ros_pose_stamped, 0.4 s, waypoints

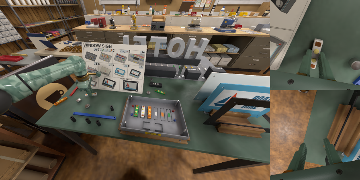R 277 -500 142, 0 0 -100, 93 36 0, 40. L 594 294 17, -1 1 -100, -99 -15 0, 17. Base. Head 0 44. Camera 182 0 447, 72 0 -70, 0 -100 0
right_pose: {position: {x: 0.2767, y: -0.4997, z: 0.1424}, orientation: {x: 0.566, y: 0.824, z: 0.001, w: 0.002}}
right_gripper: {position: 0.0398}
left_pose: {position: {x: 0.5942, y: 0.2942, z: 0.0174}, orientation: {x: -0.760, y: 0.650, z: 0.007, w: 0.004}}
left_gripper: {position: 0.0167}
base: {forward: 0.0000, left: 0.0000, turn_left: 0.000}
head: {pan: 0.001, tilt: 0.768}

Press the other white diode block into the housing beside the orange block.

right_pose: {position: {x: 0.2766, y: -0.4997, z: 0.1424}, orientation: {x: 0.566, y: 0.824, z: 0.001, w: 0.002}}
left_pose: {position: {x: 0.5908, y: 0.2823, z: 0.0770}, orientation: {x: -0.767, y: 0.642, z: 0.006, w: 0.004}}
left_gripper: {position: 0.0000}
base: {forward: -0.0001, left: -0.0001, turn_left: 0.000}
